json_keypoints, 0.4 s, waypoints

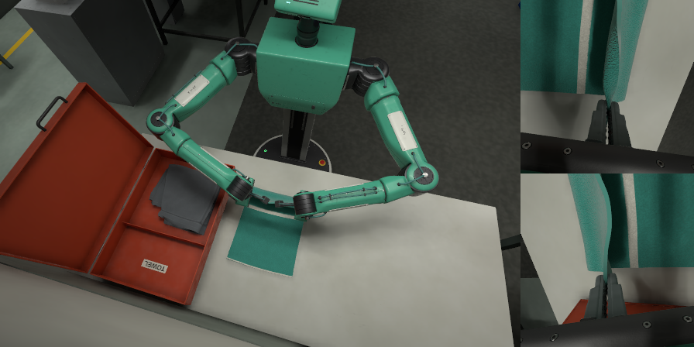R 508 -111 900, -30 0 -95, 95 0 -30, 3. L 510 120 901, -30 1 -95, -95 0 30, 4. Base. Camera 898 87 1944, -42 -15 -89, -26 96 -4
{"right": {"points": [544.0, -110.5, 1014.7, 496.5, -110.8, 903.9, 518.8, -110.7, 896.8]}, "left": {"points": [546.0, 118.9, 1015.9, 498.3, 119.6, 905.1, 521.3, 119.5, 897.9]}, "base": [0.0, 0.0, 0.000]}

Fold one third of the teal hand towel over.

{"right": {"points": [591.3, -111.0, 988.1, 535.3, -111.3, 881.3, 558.7, -111.2, 872.0]}, "left": {"points": [593.7, 118.5, 988.5, 540.0, 119.1, 880.7, 558.6, 119.1, 873.3]}, "base": [0.0, -0.1, 0.000]}
